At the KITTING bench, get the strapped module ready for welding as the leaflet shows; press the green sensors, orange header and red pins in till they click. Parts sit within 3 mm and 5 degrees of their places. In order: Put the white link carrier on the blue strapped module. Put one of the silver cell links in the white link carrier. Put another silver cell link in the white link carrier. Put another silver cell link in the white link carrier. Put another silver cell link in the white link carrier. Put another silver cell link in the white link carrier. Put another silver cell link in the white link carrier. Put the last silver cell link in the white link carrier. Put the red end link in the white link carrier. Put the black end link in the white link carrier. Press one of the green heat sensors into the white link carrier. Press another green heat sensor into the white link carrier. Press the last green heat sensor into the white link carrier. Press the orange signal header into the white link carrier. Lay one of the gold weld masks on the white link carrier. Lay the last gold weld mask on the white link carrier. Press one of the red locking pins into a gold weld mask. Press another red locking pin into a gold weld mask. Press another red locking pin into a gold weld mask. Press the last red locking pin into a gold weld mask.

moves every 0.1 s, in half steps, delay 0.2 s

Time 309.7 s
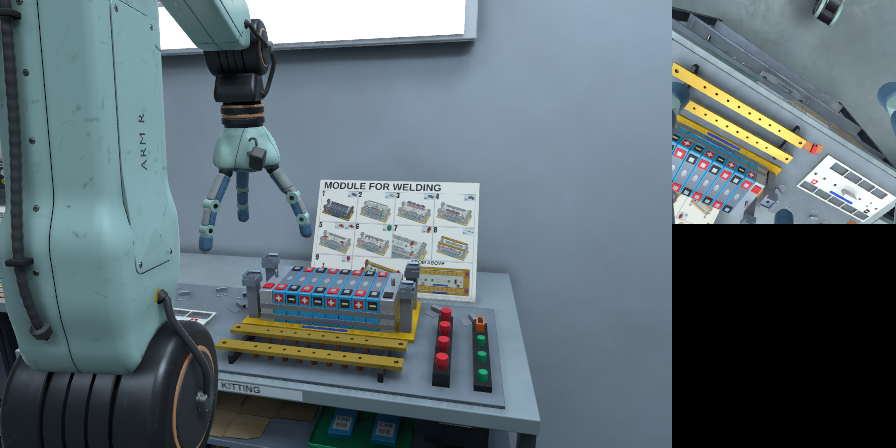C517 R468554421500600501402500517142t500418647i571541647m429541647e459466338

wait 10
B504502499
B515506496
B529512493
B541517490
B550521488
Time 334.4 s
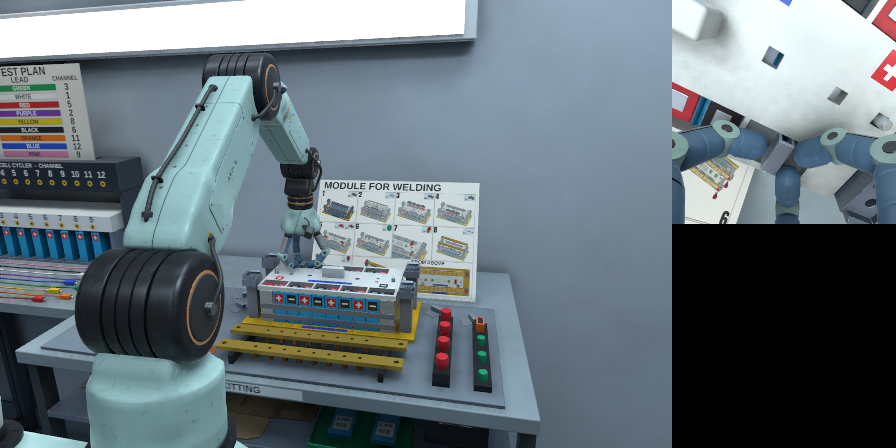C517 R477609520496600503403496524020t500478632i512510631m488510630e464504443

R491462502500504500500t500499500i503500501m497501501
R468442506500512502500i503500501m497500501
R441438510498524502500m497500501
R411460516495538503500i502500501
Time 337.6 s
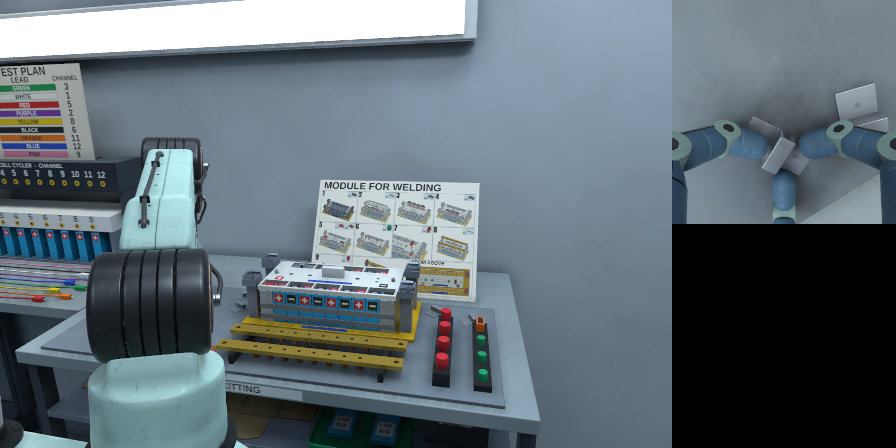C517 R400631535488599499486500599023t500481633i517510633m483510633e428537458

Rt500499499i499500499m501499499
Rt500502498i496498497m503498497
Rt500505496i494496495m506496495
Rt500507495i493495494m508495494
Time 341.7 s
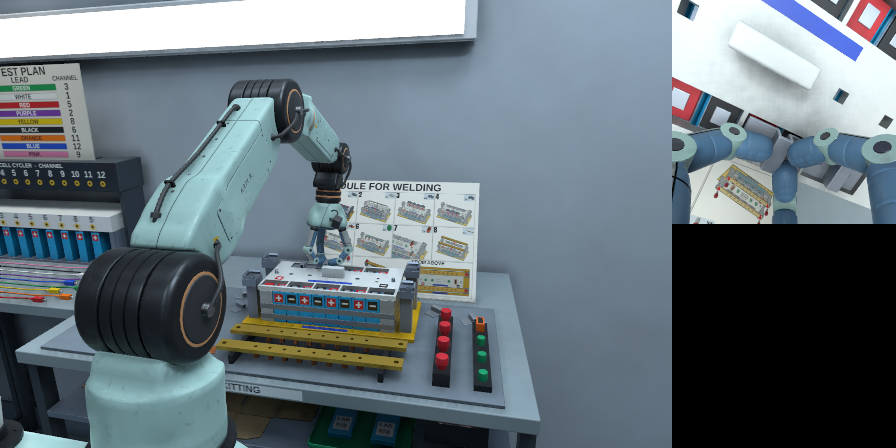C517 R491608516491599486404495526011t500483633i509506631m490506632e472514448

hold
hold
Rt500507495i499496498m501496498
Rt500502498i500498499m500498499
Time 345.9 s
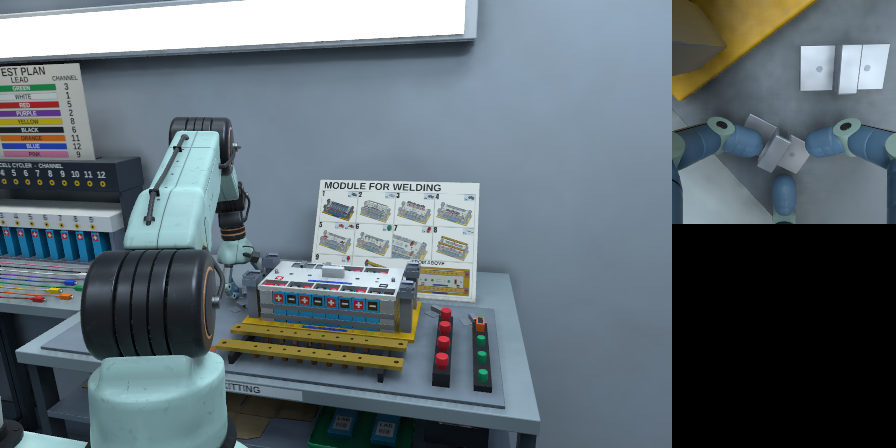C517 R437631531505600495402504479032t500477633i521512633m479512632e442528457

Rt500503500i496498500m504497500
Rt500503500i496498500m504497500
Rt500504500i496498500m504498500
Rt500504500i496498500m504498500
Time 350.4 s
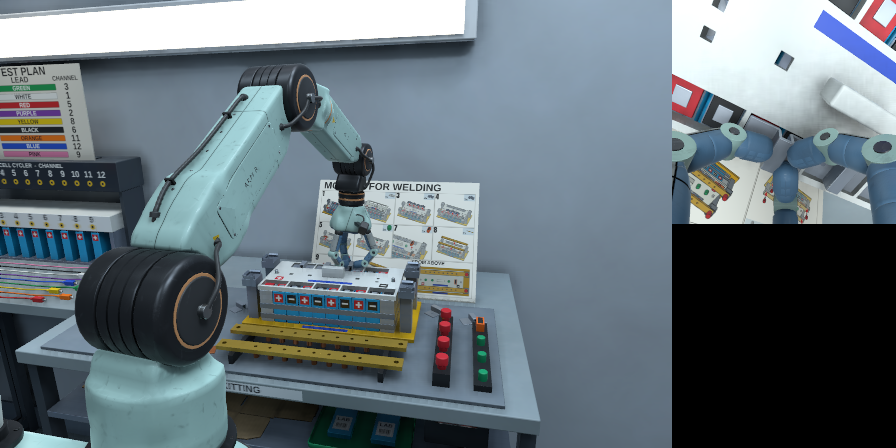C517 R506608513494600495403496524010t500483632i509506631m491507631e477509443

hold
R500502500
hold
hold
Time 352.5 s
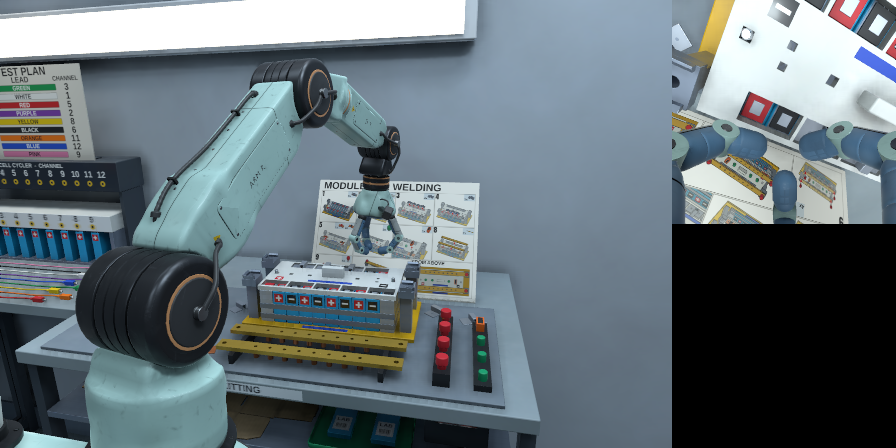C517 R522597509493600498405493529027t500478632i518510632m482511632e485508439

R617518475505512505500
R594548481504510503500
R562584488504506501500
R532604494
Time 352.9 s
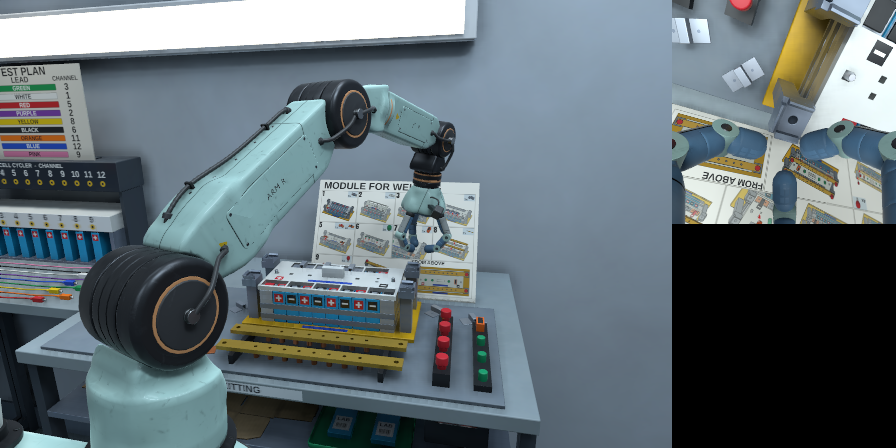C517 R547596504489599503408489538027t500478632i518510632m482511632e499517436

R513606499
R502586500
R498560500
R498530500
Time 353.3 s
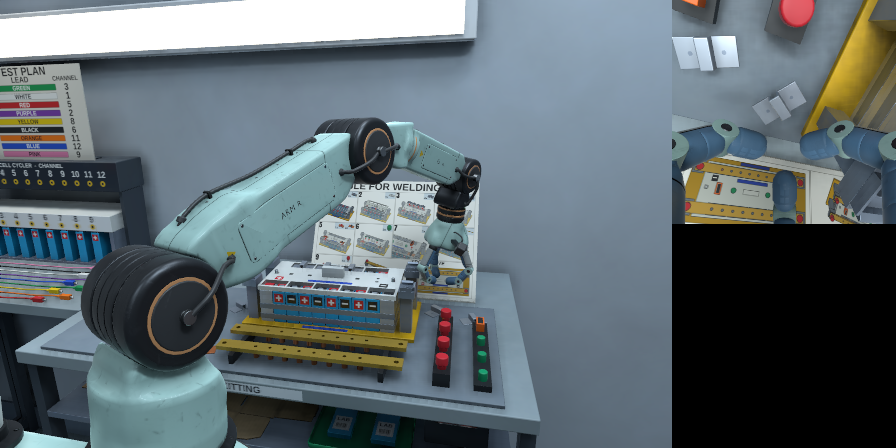C517 R556616502489599505409488540027t500478632i518511632m482511632e506531438

R500512500
R500502502
hold
hold
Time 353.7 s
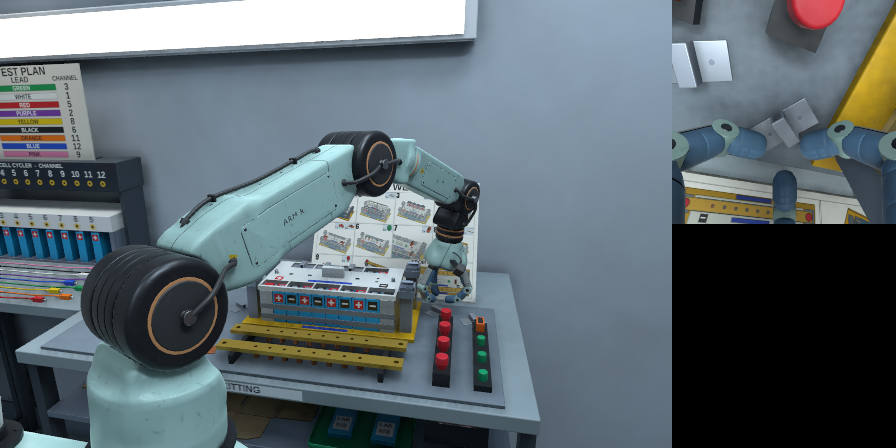C517 R556625502489599505409488541027t500478632i518511632m482511632e507534438

R501512496
R501524494500498500500
R501530496
R500526498
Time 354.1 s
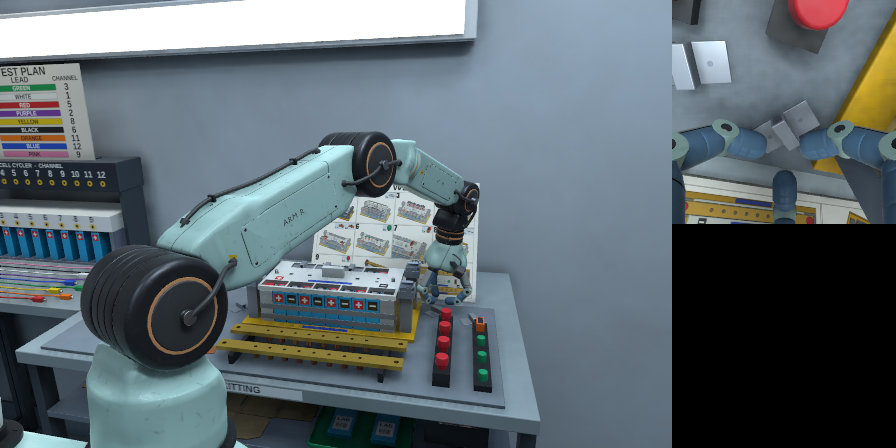C517 R556627501489599505409488540027t500478632i518511632m482511632e507535439

R500516500
hold
R500500500
Rt500505500i496498500m504497500
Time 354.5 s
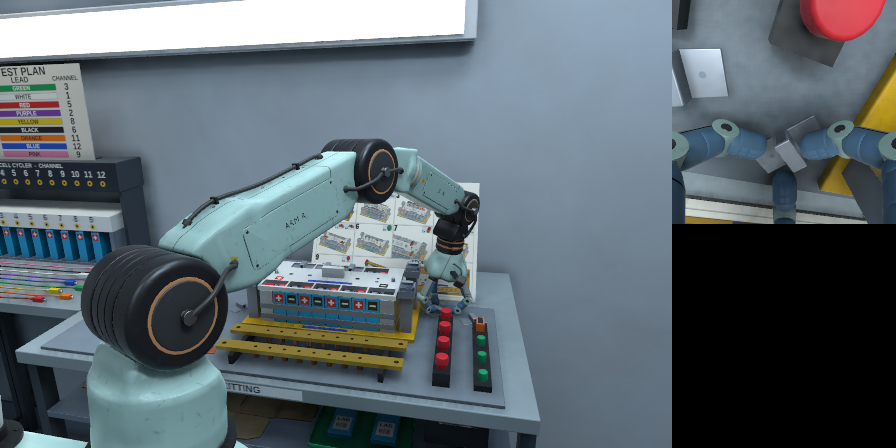C517 R556631501489599505409488540027t500478632i518511632m482511632e508537439

hold
Rt500505500i496498500
Rt500504500i496498500m504497500
Ri501500500m504498500
Rt500498500i501500500m504498500
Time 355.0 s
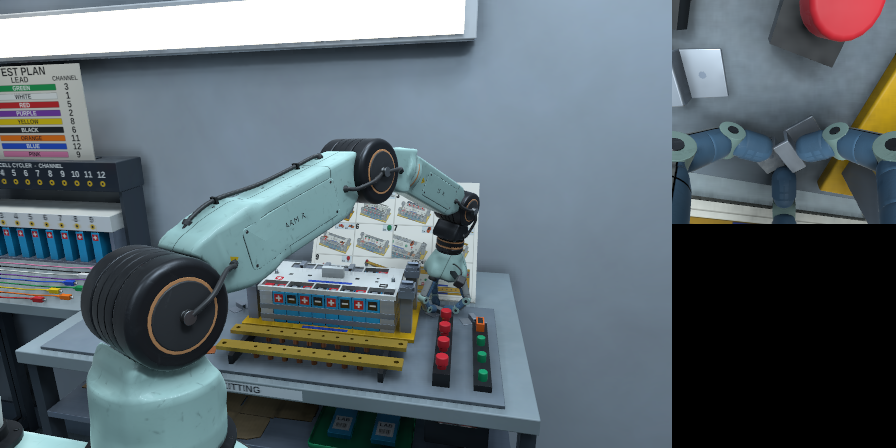C517 R556631501489599505409488540019t500483632i515509632m485509632e507537439

Rm505498500
Rm503499500
Rt500504499i496498498m503499498
Rt500507497i492496495m506497495
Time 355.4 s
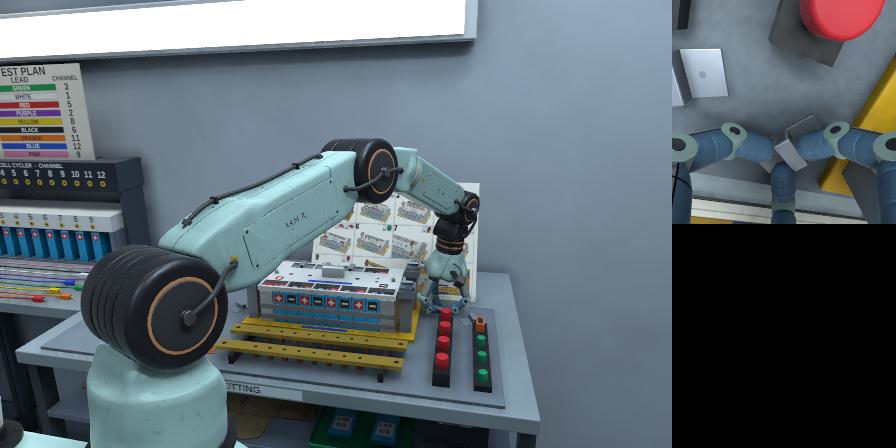C517 R556631501489599505409488540017t500482633i516509633m488506633e507537439

Rt500508496i490494493m508496493
hold
Ri491495495
Rm506500497
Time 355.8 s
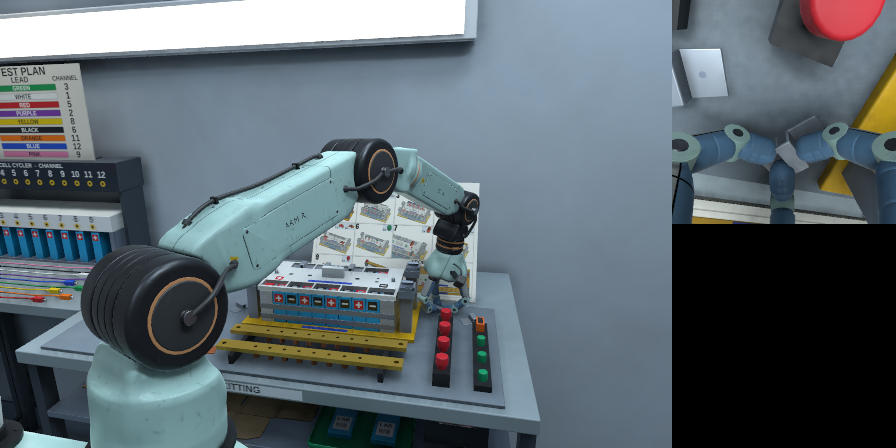C517 R556631501489599505409488540012t500486631i515509632m490503631e507537439

hold
hold
R500486500i491494494m505501497
R500468500
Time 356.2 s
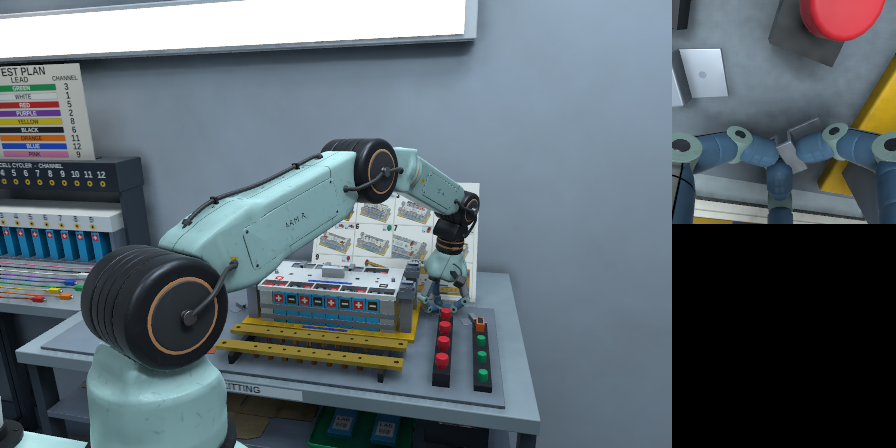C517 R556631501489599505409488540010t500487631i515509632m491502630e507537439

R500438500m506502497
R500412500
R500392500
R496386501498502500500
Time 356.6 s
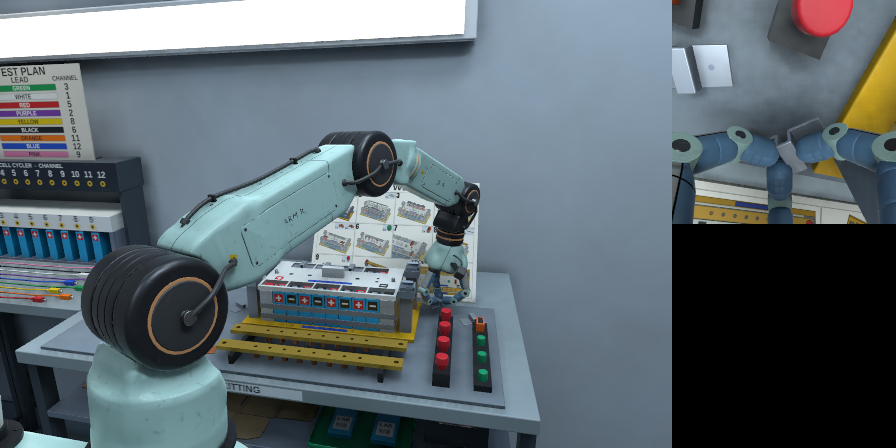C517 R556624501489599505409488540010t500487631i515509632m491502630e507533438

R483386503496512499500m506502498
R464394507495526497500
R436428511491546494500
R415468517490562490500
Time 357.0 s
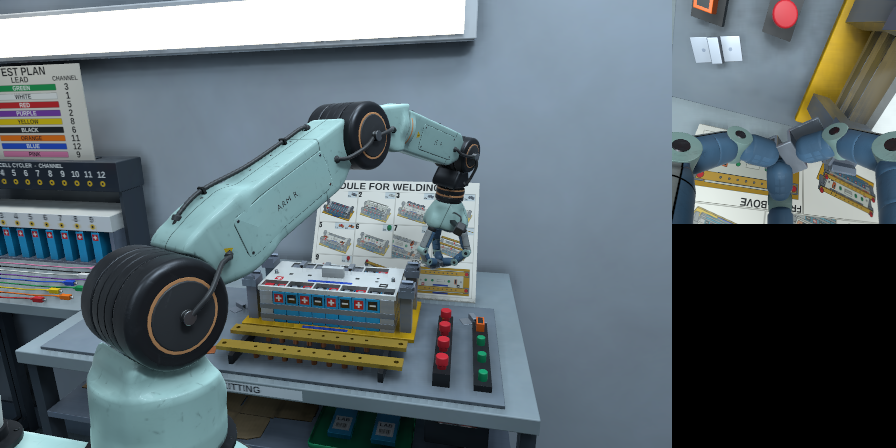C517 R555600501490599505411489543010t500487631i515509632m491502630e503522435

R404506521488570487500
R406534519490570488500
R415554517492566488500
R430560512496554489500i491493494m506503497
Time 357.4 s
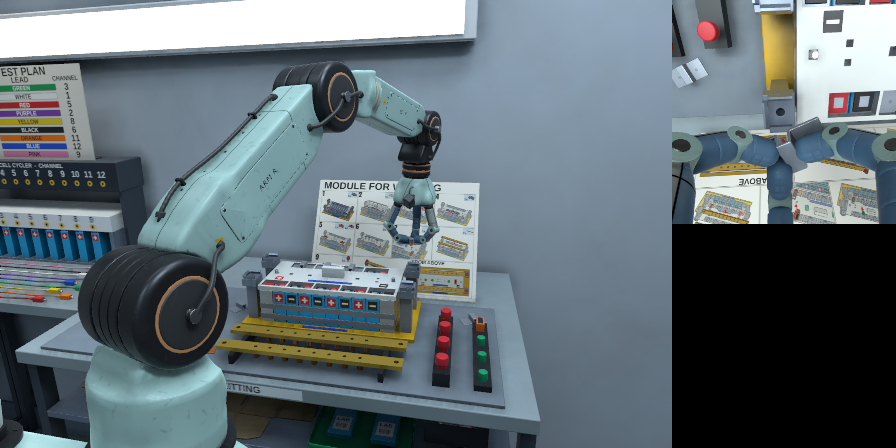C517 R539591505498600501436498577010t500487631i515509632m491502630e491508435

R456554507497532493500
R481538504498512498500
R494520501
hold
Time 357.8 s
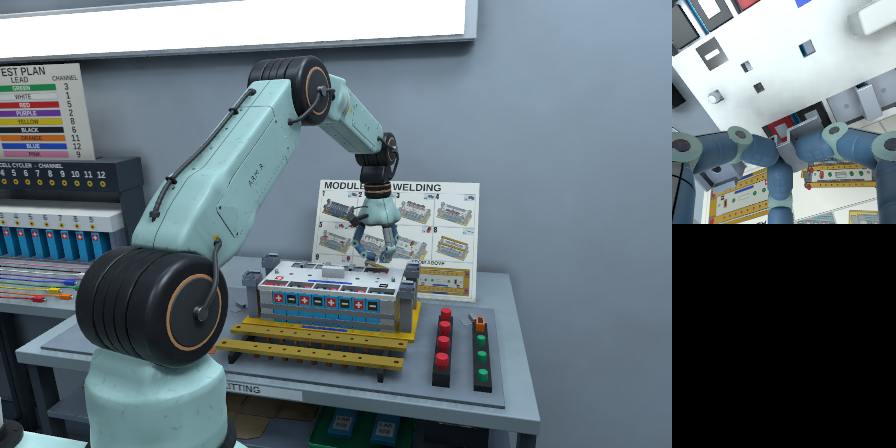C517 R524603508505600497470505595010t500487631i515509632m491502630e482507439

hold
Rm506504498
R502500500502500500500
R502504500504502499500
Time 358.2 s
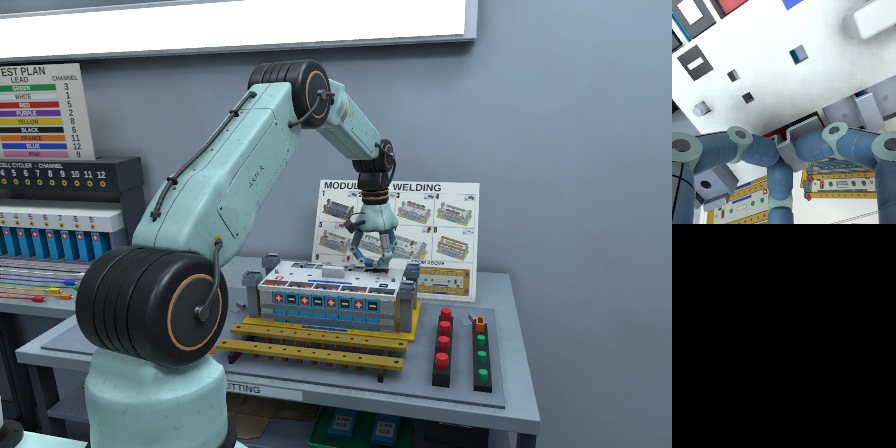C517 R523605508505600496471505595010t500487631i515509632m491502630e482508440

R500508500504504499500
R498510500
R500512500502500500500
R500512500
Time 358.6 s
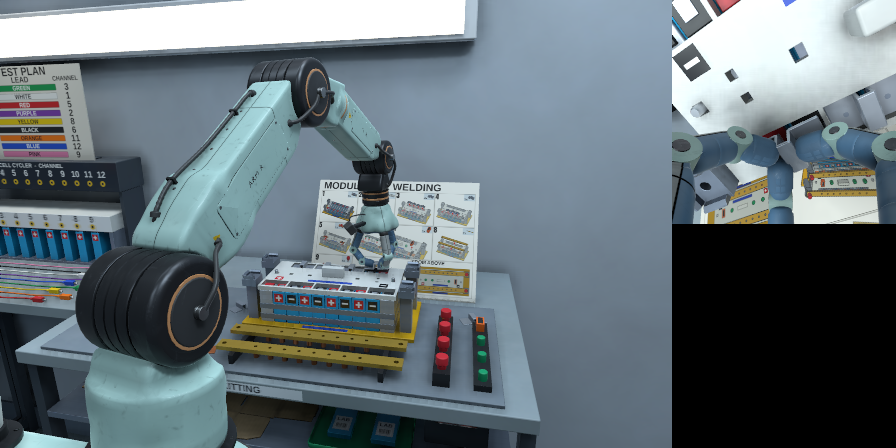C517 R523606508505600499472503596010t500487631i515509632m491502630e482507439

R500510500
hold
hold
hold
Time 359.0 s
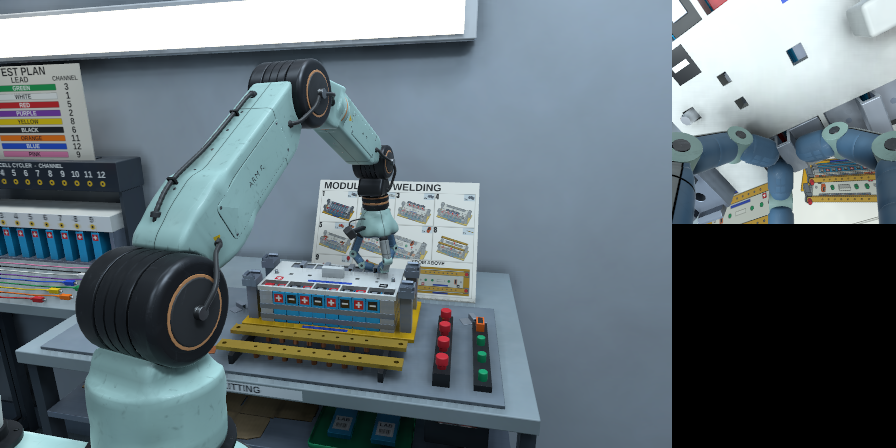C517 R523609508505600499472502596010t500487631i515509632m491502630e482508440

Rt500501499i495496497m502502499
Rt500499500i499500500m501500500
Rt500498500i502501500m498501500
Rt500496500i504502500m496502500
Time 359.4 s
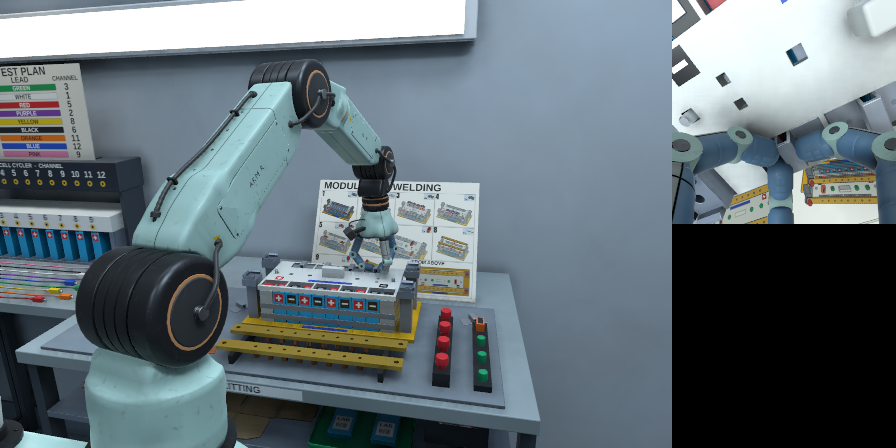C517 R523609508505600499472502596010t500487631i516509632m491502630e482508440

Rt500496500i504502500m496503500
hold
Rt500497501i499500500m495505501
hold
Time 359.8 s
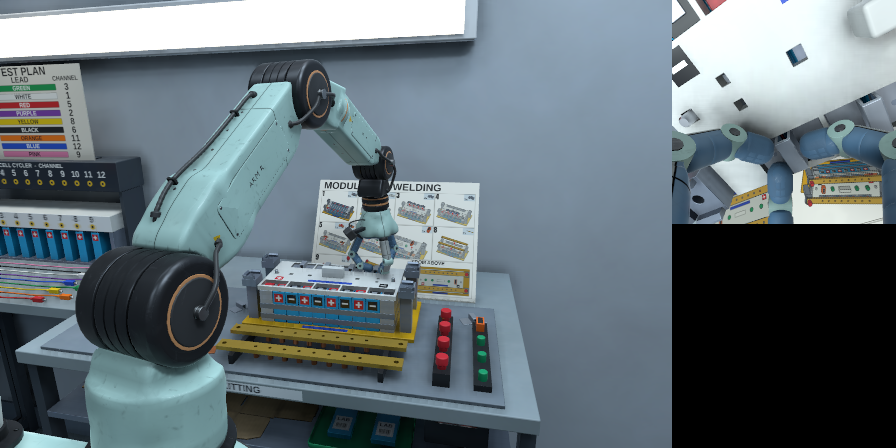C517 R523609508505600499472502596019t500483631i519511632m488504630e482508440

R500492500t500498501m496504501
R500478500m498503501
R515464495500514500500t500498501i501501501m497503502
R540454486502536500500t500498501m498502501
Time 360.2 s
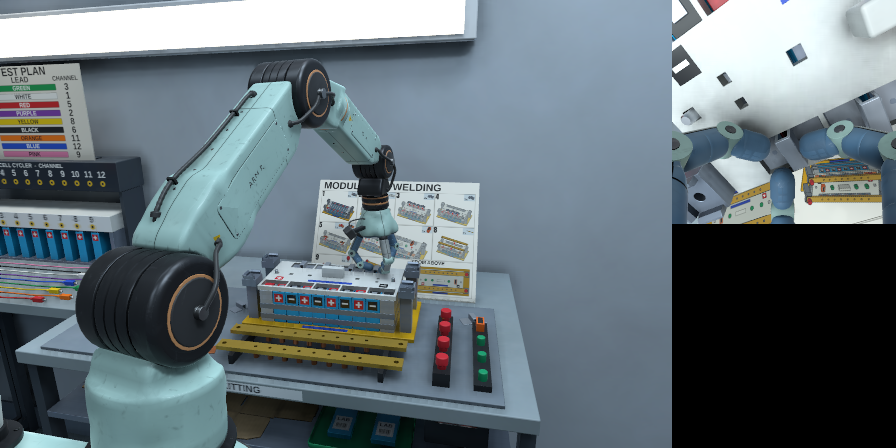C517 R523608508505600499472502596023t500480632i518510632m483509631e482507439

R562454478502556500500
R573466474504570501500t500499500
R577480473504578501500
R577490473502578502500
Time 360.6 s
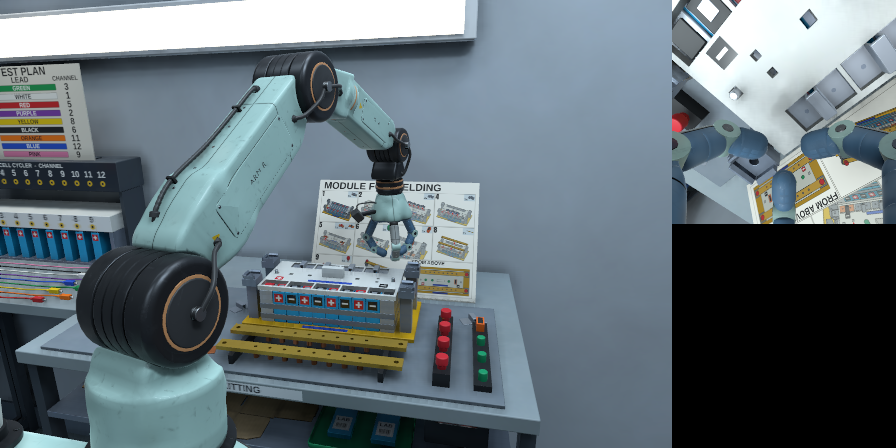C517 R533598505504600499503500600027t500478633i519511633m481511633e485505436

R579498472502578502500
R577506471502578500500
R577516471502578500500
R577528471502578500500
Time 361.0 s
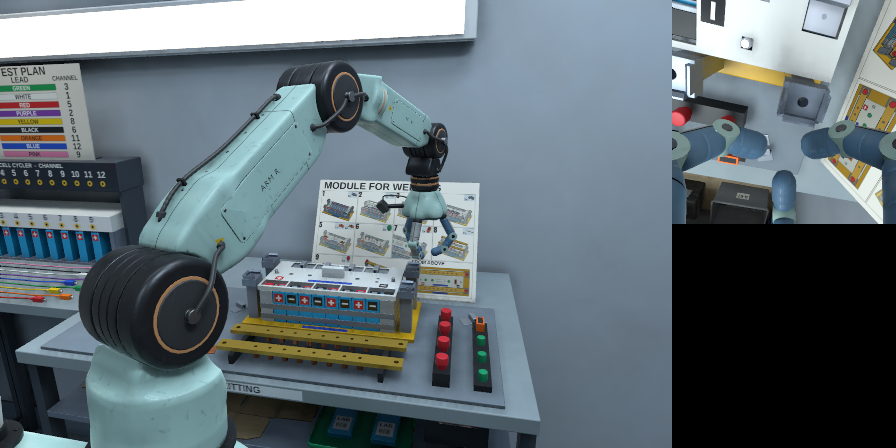C517 R549597498502600500558499582028t500478633i519511633m481511633e494509434

R577544473500576500500
R573564474500572500500
R562584478502558500500
R544594485502538500500
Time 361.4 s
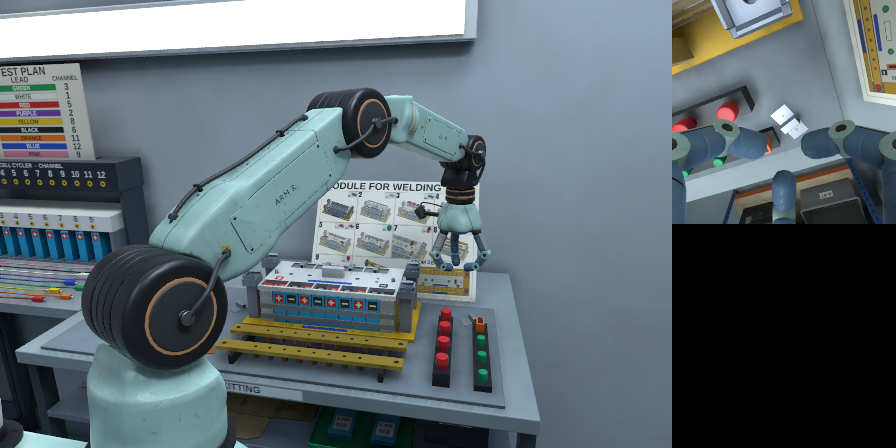C517 R566604492501600499593500536028t500478633i519511633m481511633e504519433

R524582493500520500500
R509560498
R502532498
hold
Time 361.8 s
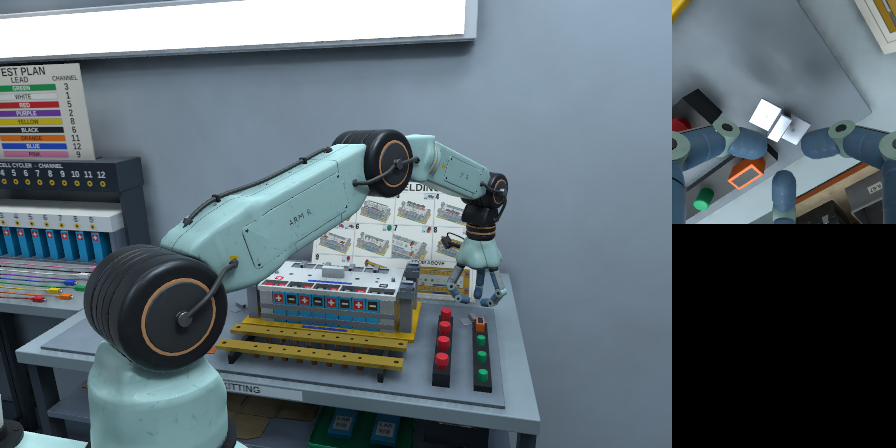C517 R574622489499600500599501511028t500478633i519511633m481511633e512533433

R500502500
hold
hold
R500512498
R500524498
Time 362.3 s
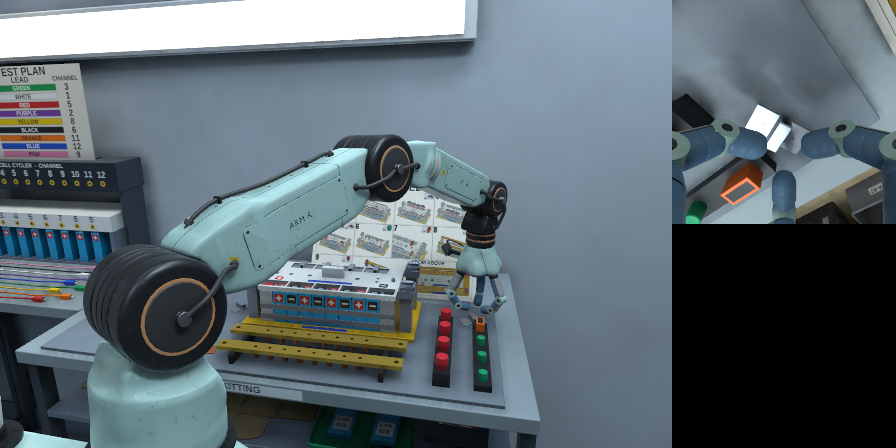C517 R574625489500600500599500511028t500478633i519511633m481511633e513535434

R500530498
R500526500
R498516500
hold
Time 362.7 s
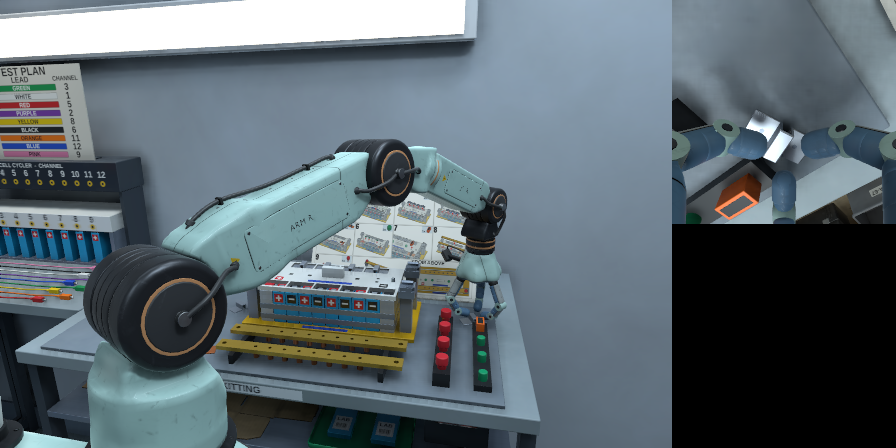C517 R574629488500600500599500511028t500478633i519511633m481511633e513538434

R500500500
Rt500505500i495497500m504497500
hold
Rt500505500m504497500
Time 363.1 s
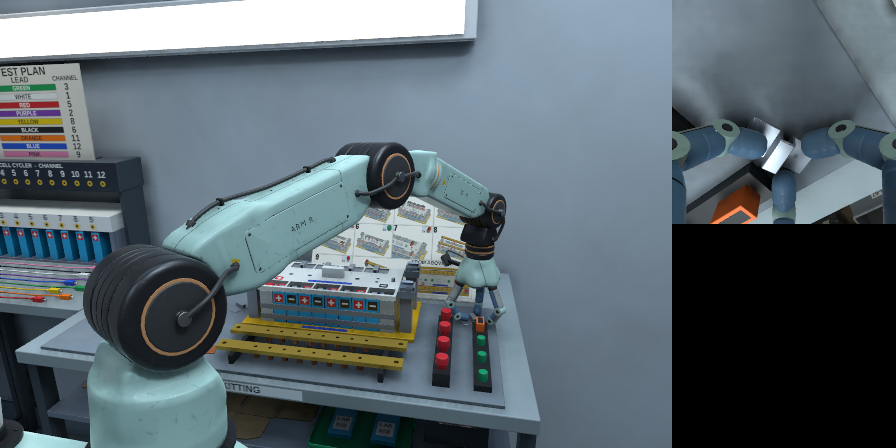C517 R574631488500600500599500511027t500478633i519511633m481511633e513538434

Rt500504500i495497500m505498500
Rt500499499i499499499m501500499
Rt500501498i496497497m504498497
Rt500504496i494496494m506496495
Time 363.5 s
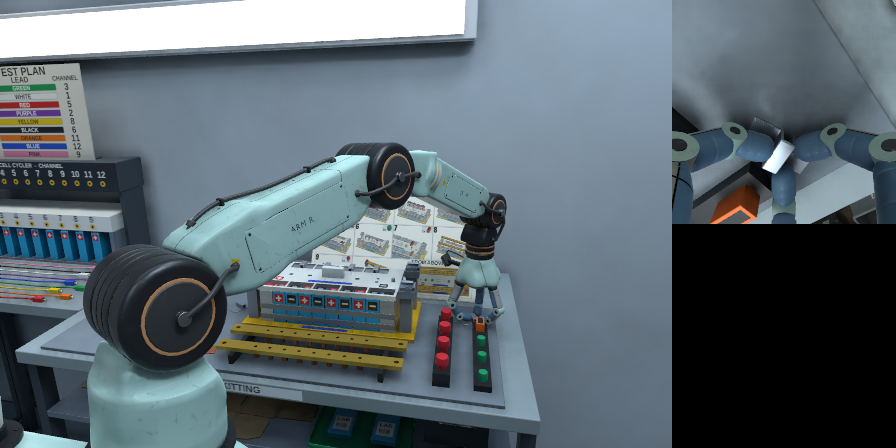C517 R574631488500600500599500511017t500483633i514508634m486509633e513538434

Rt500507496i493495494m507495495
Rt500506497i495496496m505495497
Rt500507497i496495498
Rt500506497i495495497m504495497
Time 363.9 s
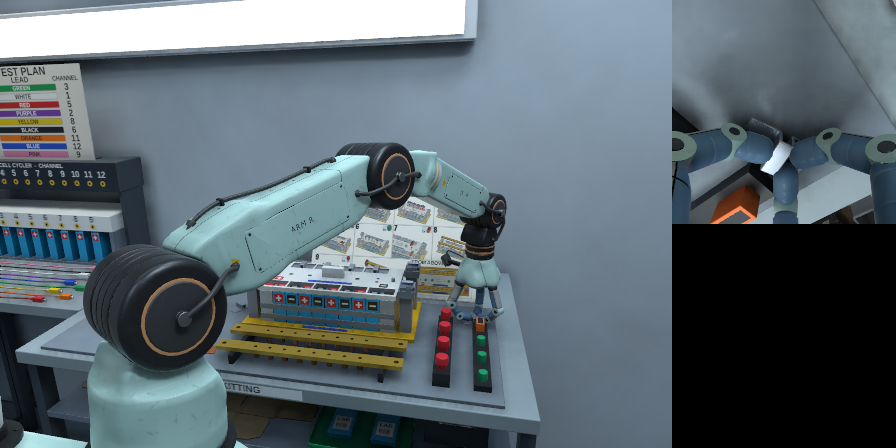C517 R574631488500600500599500511012t500483631i510508630m490508630e513538434

hold
hold
R500484500
R498462500
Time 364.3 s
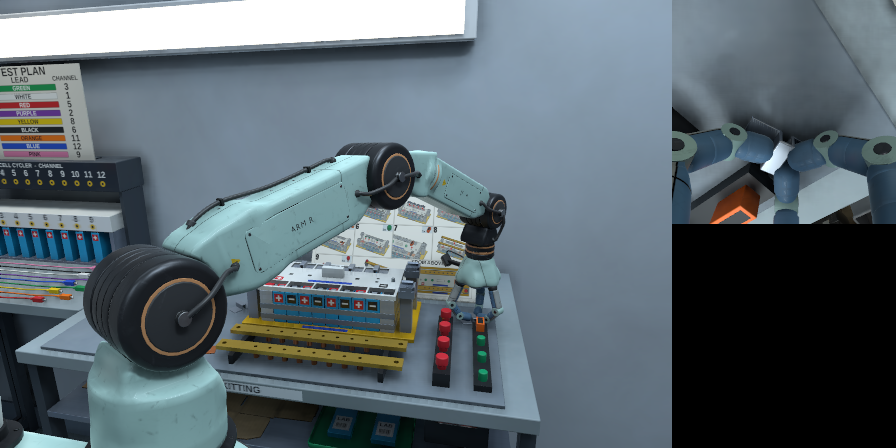C517 R574631488500600500599500511009t500483632i507507630m491507630e513538434

R488430500500502500500
R474406499500504500500
R450396496500508498500
R428398493498512498500
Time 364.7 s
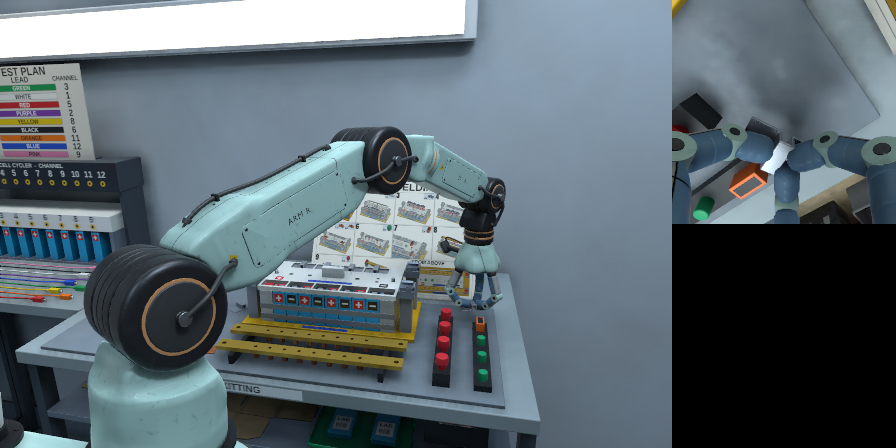C517 R572620489500600500599500510009t500483632i507507630m492507630e512532433

R404414492498516500500i498494497
R386434491498518500500
R376458489498518500500
R371476490496520499500
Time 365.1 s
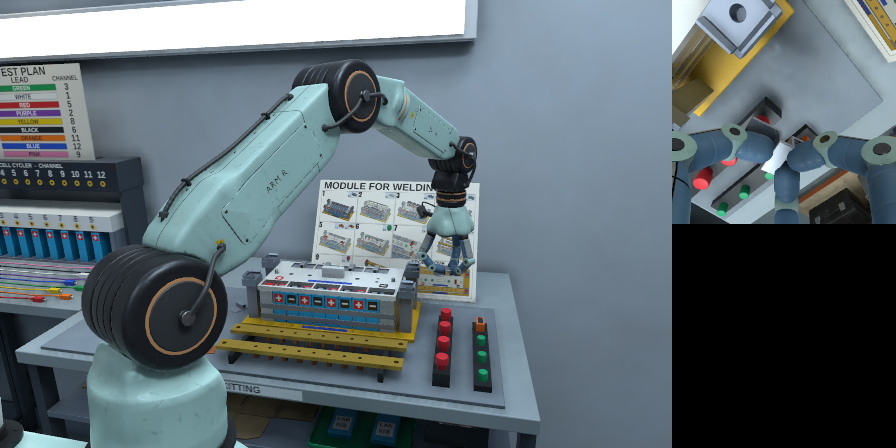C517 R555601487502600500600498501009t500483632i507507630m492507630e500509429

R369494489496522499500
R369510489498520498500
R382526490498518498500
R400536491498516500500
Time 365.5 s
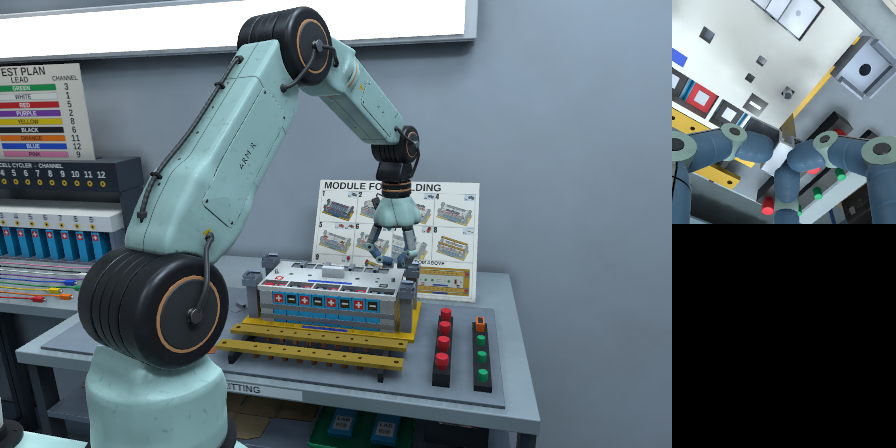C517 R527597485503600499599497485009t500483632i507507630m492507630e483492425

R436540495500510502500
R472534498
R492520500
R500506500500500500500
